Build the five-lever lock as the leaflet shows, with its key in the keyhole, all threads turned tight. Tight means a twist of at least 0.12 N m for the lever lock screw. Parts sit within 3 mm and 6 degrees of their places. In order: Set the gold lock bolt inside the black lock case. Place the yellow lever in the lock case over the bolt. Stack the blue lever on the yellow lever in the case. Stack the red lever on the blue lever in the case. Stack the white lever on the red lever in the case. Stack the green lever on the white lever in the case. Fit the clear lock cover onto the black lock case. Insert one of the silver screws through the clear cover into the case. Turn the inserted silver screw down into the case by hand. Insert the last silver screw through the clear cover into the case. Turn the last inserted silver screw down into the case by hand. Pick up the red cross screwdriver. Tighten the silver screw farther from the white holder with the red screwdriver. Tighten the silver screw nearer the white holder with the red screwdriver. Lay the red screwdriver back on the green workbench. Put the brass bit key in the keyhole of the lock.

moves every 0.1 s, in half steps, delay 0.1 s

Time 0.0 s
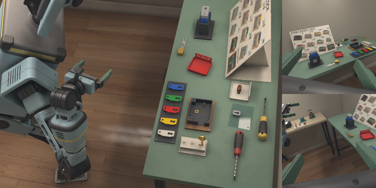C553 R438805517543529585589501455110e410861445 L447800647581508442443533425110e385869694

hold
R504484500
R512458501
R524428502
R536406504e513388459
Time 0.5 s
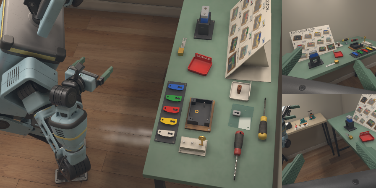C553 R441796517543530586589501455110e412850440 L447800647581508442443534425110e385869694

R546402503502502500500e512386469
R548412503e515402485
R548424503e528426502
R542440503
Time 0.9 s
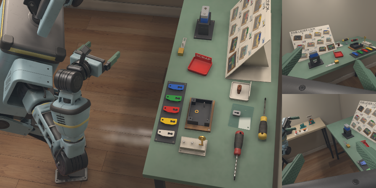C553 R451777518543530585589501455110e416829437 L447800647581508442443534425110e385869694

R532460504
R518480503
R506494500
hold
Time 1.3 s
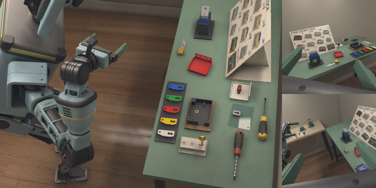C553 R455772519543530585589501455110e420825439 L447800647581508442443534425110e385869694

R500500500
hold
B501498499
B502495497
B503491493
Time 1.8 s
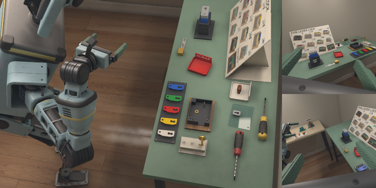C553 R455772518543530585589501455110e420825438 L448800646581508442443533425110e386869693

B504486490
B505482488
B506478485
B507475482
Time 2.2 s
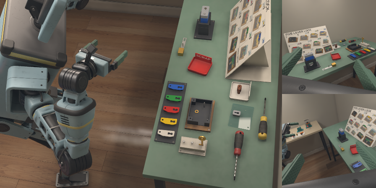C553 R456772507546530584587501452110e418825429 L453800635579508439440533427110e393869685

B508471480
B509469479
B510466477
B510464476
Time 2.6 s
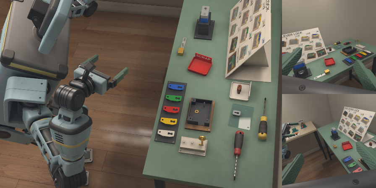C553 R457772487551530581584501446110e414825411 L463800615575508434436533431110e406869669

B511463475
B511462474
B511461473
B511461473
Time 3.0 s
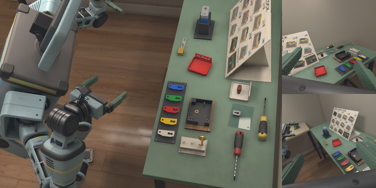C553 R458772466557530577580501441110e410825396 L471800594570508429431533435110e416869654

B511462473
B510463474
B510464475
B509466477
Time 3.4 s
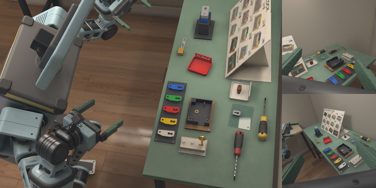C553 R455772442563530572575501434110e403825376 L479800568565508424427533441110e429869632

B509468478
B508471480
B508475482
B507479485
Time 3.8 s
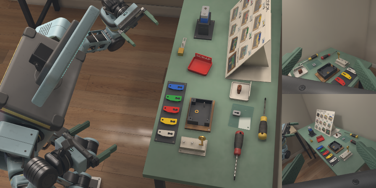C553 R452772420568529568571501429110e394825356 L485800544559508420423534446110e441869609

B505482488
B504485491
B503490493
B502494496
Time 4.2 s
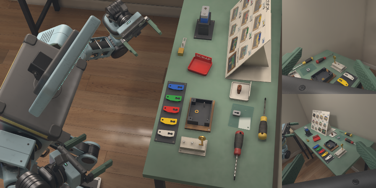C553 R450772410570529566568501427110e390825348 L486800534557508418421534449110e444869600

hold
hold
hold
hold
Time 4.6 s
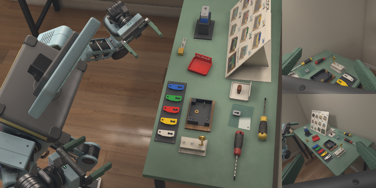C553 R450772410570530565568501427110e390825348 L487800533556508418421534449110e445869599

hold
L509514511500494504460
L520532529501488510460
L535552552503480520460
L549568571504472526460
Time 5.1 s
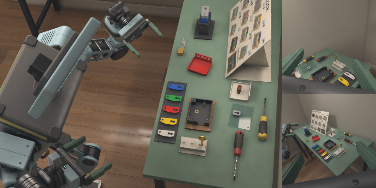C553 R450772410570529565568501427110e390825348 L489804537561511421422530444088e440871601

L553578579504466528466
L553580581504466530500e458522509
L553582581504466530500
L551584579504466530500
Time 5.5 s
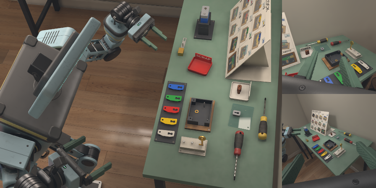C553 R450772410570529565568501427110e390825348 L499819552572525436431518430046e433875603

L549586579504466530500
L547588577504466528500
L545592575504466528500e480508501
L543594571504466530500
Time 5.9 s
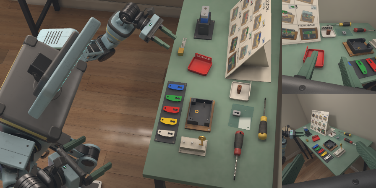C553 R450772410570529565568501427110e390825348 L511840571579545458451506413046e425878604

L538592566504468528500
L532588558504470526500
L521564539503478518500
L511536521503488510500
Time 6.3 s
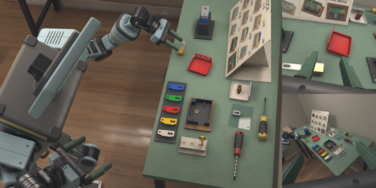C553 R450772410570530565568501427110e390825348 L519859584575562477471500404046e423878605

L505514508500494506500
L500504502500498502500
hold
hold
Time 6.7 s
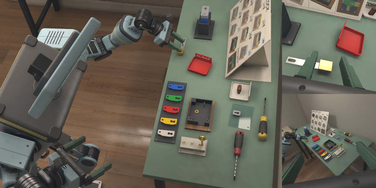C553 R450772410570529565568501427110e390825348 L520862586574564480474500403046e423878605

L500508500
L502518502
L502528502e489516487
L500532502
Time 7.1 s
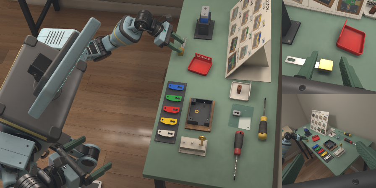C553 R450772410570529565568501427110e390825348 L520864586574564480474500403046e422879605

L500530500
L500526500
L500518500
L500508500
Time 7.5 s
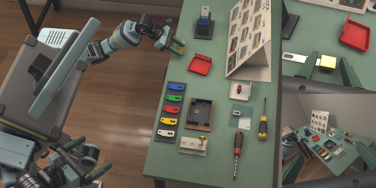C553 R450772410570529565568501427110e390825348 L520871586574564480474500403046e418882602

L500502500
L500502500500500500460
L500502500500500500460
L500500500500500500460
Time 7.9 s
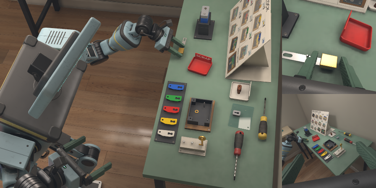C553 R450772410570529565568501427110e390825348 L520871586574564480474500403046e418882602

L500498500500500500467
hold
hold
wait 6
L498496500
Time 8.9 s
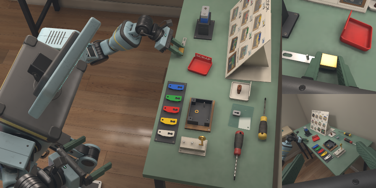C553 R450772410570530565568501427110e390825348 L520871586574564480474500403031e418882602

L498486498
L493456490
L487426479
L475416456e541474511
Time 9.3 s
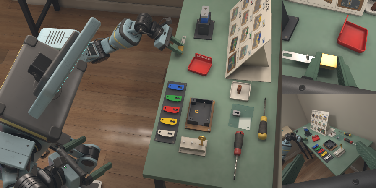C553 R450772410570530565568501427110e390825348 L518863584574564480474500403031e422879605

L465422432500498500500e546476503
L460432412e548476497
L461444402e547462509
L467456394500500500500e548444523
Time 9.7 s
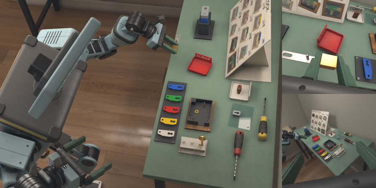C553 R450772410570530565568501427110e390825348 L512849570574564481475500403031e429875605

L471464392e557434520
L479472387
L486480385498500500500
L496486380
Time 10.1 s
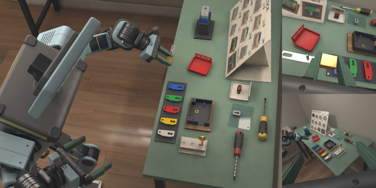C553 R450772410570530565568501427110e390825348 L506842546574564482476501403031e442864606

L506490379500500500500e588462432
L520498382e579438449
L531504390e567432453
L545514395498500500500e557436450
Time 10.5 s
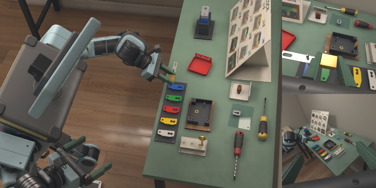C553 R450772410570530565568501427110e390825348 L508841521575564483477501403031e461855592

L558520400e547438457
L568528409498500500500e539456449
L575534419e528488438
L579546429500500500500e518512439
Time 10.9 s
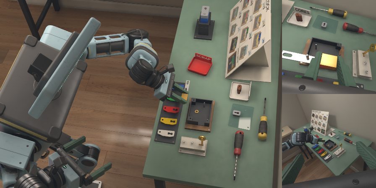C553 R450772410570530565568501427110e390825348 L521846501575564483478500403031e471843581

L574550441e512514443
L554542462
L531526482
L514514495
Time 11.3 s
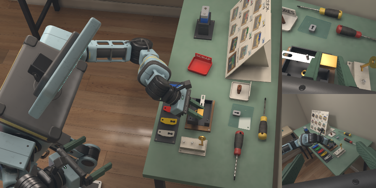C553 R450772410570530565568501427110e390825348 L534855489575565483478501403031e475845569

hold
hold
hold
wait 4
L500504500
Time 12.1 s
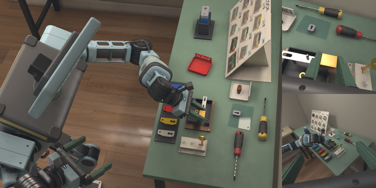C553 R450772410570530565568501427110e390825348 L535856489575564483477500403031e474846569

L498508500
L498512500498500498500
L498514500
L498518500
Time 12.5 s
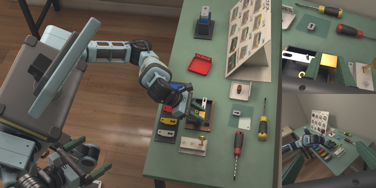C553 R450772410570530565568501427110e390825348 L535858489575564482477500403031e474847569

L498522500
L500526500
L500530500
L500530500
